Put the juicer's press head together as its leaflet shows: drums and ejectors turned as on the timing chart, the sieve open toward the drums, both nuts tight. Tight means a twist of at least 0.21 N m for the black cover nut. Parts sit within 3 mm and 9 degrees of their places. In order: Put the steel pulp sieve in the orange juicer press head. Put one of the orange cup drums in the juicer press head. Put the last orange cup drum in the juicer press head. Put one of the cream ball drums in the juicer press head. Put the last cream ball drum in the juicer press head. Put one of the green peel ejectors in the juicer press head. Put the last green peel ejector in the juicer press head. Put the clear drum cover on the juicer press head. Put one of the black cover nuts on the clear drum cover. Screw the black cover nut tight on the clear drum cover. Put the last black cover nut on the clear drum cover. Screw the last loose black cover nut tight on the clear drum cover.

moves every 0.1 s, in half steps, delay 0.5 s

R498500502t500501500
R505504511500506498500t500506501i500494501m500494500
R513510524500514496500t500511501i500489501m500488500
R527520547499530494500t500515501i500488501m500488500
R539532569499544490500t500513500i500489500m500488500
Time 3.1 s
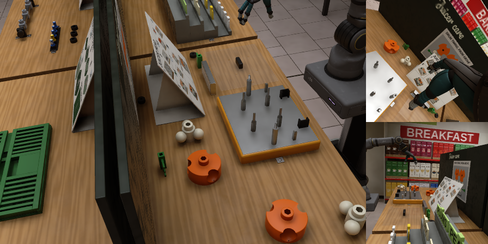C543 R547649525500600500404500472081t513490603i518589604m503589605e643624558

R545540586499556488500t500511500i500489500m500488500
R548546594500564486500t500510500i500490500m500488500
R546550596498570486500t500506500i500496500m500495500
R542552595496572485500t500504500i500495500m500495500
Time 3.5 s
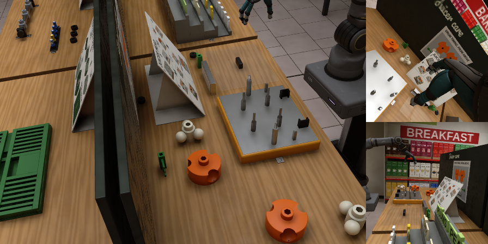C543 R548650527501600500403501476070t513498605i518580606m503581605e644624558

R534552590496574485500t500504499m500498499
R527554584494574485500t501516497i500488498m500494499
R520554577493574487500t500503500i500497500m500498500
R512554572491572487500t500497501i500502500m500500501
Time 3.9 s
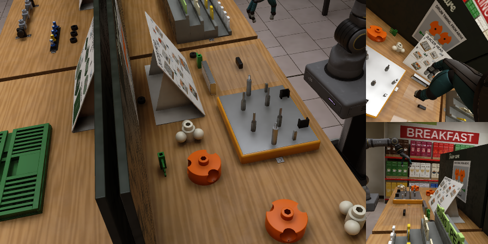C543 R555656540507600498400507505043t513512605i518568606m503567605e651624560

R505554567491572489500
R497554560489572489500m500501500
R490554553489574491500
R484554549487574490500
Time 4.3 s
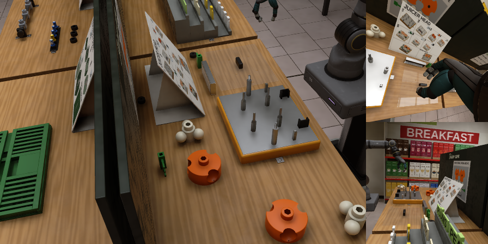C543 R561664554512599490411515542027t513521603i518560605m503563605e656625560

R477554542487572492500
R472554537487572494500
R464554530485572494500
R459554526485572494500
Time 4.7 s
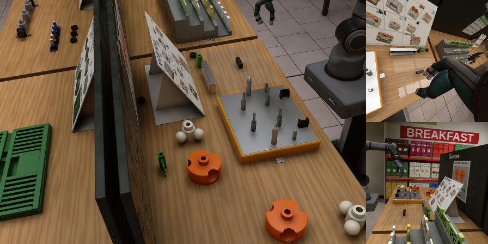C543 R562672563513597480434523572036t513516605i518564605m503563605e654625558

R452554519484572496500
R448554514484572498500
R443554508482572500500
R437554503482572500500
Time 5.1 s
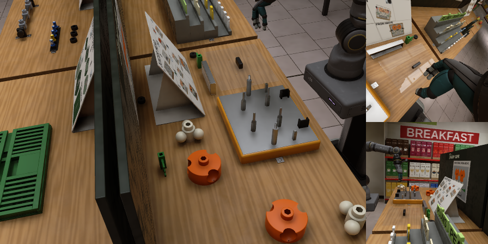C543 R558681569507595469468532589036t513515605i518564605m503564605e646624558

R432554500482572500500
R428556498482572500500
R428556496482572502500
R428554494482572502500
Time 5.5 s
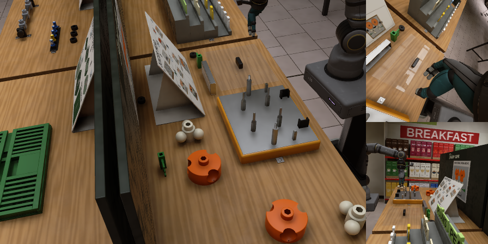C543 R551689572495592460505540591036t513515605i518564605m503564605e633624558

R426554492482572502500
R426554492482572502500
R426554492482572502500
R426554492482572502500
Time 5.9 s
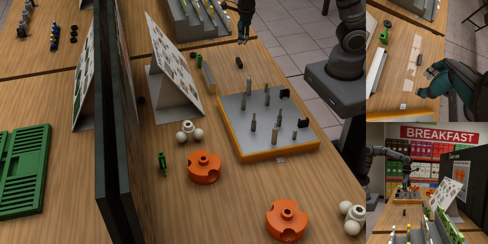C543 R539697572479587456538549579036t513515605i518564605m503564605e620628560

R428554492482572502500
R430554492482570502500
R440552493486560502500
R455548493488544503500
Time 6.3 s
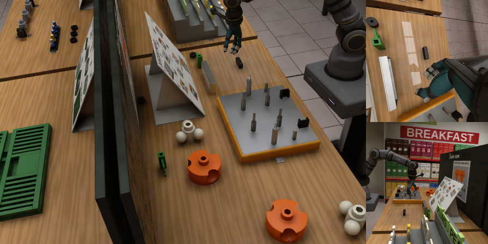C543 R528706570462583460564555553036t513515605i518564605m503564605e608634561

R470536495492528501500
R484522498
hold
hold
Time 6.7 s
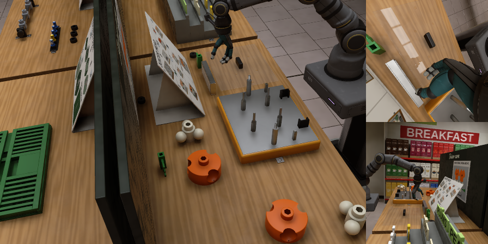C543 R516714569447579469578559520036t513515605i518564605m503564605e597642562

hold
R500502500
R494510495
R489520493
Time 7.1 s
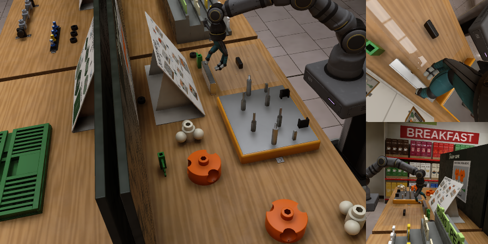C543 R511719569443578475580560505036t513515605i518564605m503564605e592648562

R479532488500500502500
R473538487
R473540487
R475534489
R483522492
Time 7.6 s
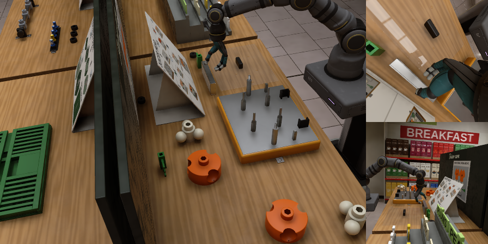C543 R511720569442578475580560504036t513515605i518564605m503564605e592648562

hold
hold
R500502500
hold
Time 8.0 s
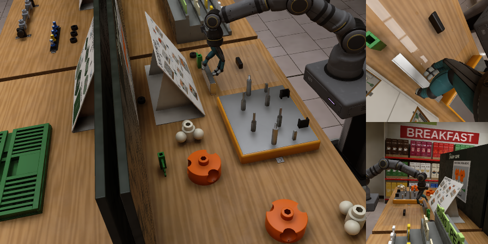C543 R507725567442577475579561504036t513515605i518564605m503564605e589653562

hold
Rt500504500i500497500m500497500
Rt500506500i500495500m500495500
Rt500506500i500495500m500495500
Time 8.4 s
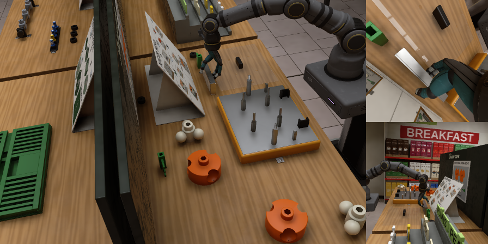C543 R505728566442577475579561504036t513515605i518564605m503564605e587655562

Rt500506500i500495500m500495500
Rt500505500i500495500m500495500
Rt500505500i500495500m500495500
Rt500505500i500495500m500495500
Rt500505500i500495500m500495500
Rt500505500i500495500m500495500
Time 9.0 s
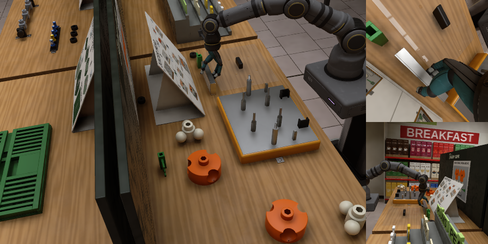C543 R505728566442577475579561504027t513520605i518560605m503559605e587655562

Rt500505500i500495500m500495500
Rt500506500i500494500m500495500
Rt500501500i500494500m500500499
Rt500508497i500497498m500498498
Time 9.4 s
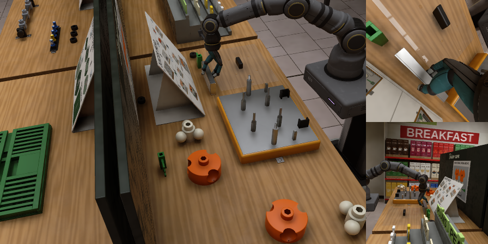C543 R505728566442577475579561504015t513526605i518554605m503554605e587655562

Rt501517493i499492496m500495497
Rt502525489i499487493m500493497
Ri499486494m500492497
Rt502519491i499487494
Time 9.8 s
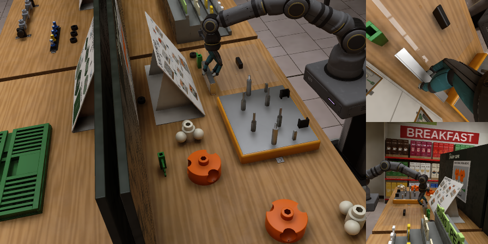C543 R505728566442577475579561504007t513529606i518549606m503549606e587655562

R498500500
R498498500i499488495
R498494500t503520491
R500488500
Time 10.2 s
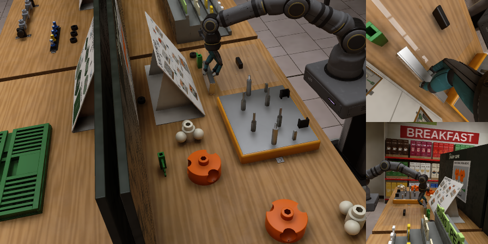C543 R505728566442577475579561504000t513534603i518547605m503547604e587655562

R510474501500496500500
R524460501500488500500
R558454503500470498500
R592454504500452498500
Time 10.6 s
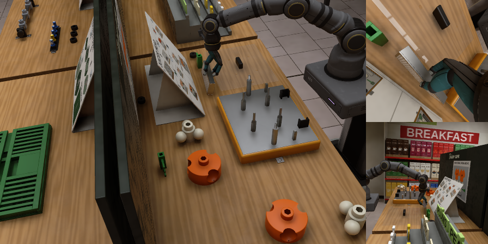C543 R505728566442577475579561504000t513534604i517546604m503546604e587656562

R622460504500436496500
R638466504500428496500
R646470504501424494500
R649472503499422494500
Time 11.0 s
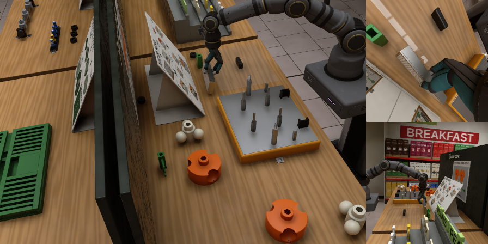C543 R506725566442577474579561506000t513534604i517546604m503546604e588654562

R649472501499422494500
R647472498499420494500
R641472496501420494500
R632474491501420494500
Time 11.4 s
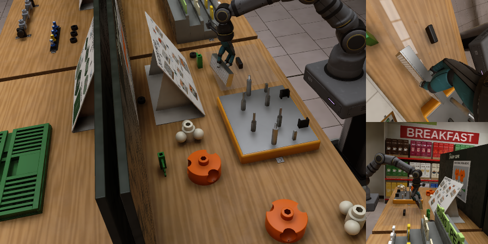C543 R522719566453578459575560528000t513534604i517546604m503546604e599641562

R619474483501422494500
R607476476501422494500
R594476466501422494500
R583478461500420496500
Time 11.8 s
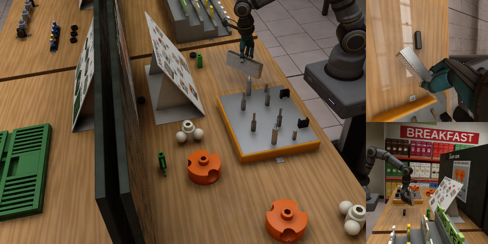C543 R546714566475579443558559556000t513534604i517546604m503546604e615630562

R572478454500420496500t502519491m501494497
R560480446500422496500
R549480439502422496500
R540482432502422498500
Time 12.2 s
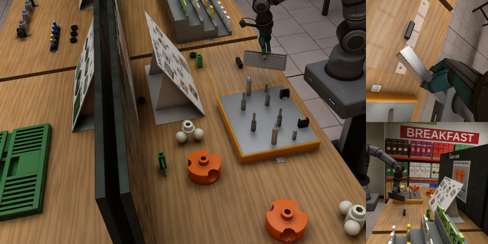C543 R566711564501579439532558575000t513534604i517546604m503546604e630625560

R531482425502422498500
R521484418500422498500
R512484413500422498500
R503486406500424498500
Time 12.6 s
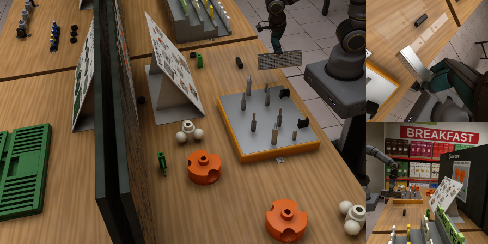C543 R579707557528579446499557582000t513534604i517546604m503546604e641624558

R493486401500424498500
R490486396500424498500
R486486394500422500500
R486488394500422500500
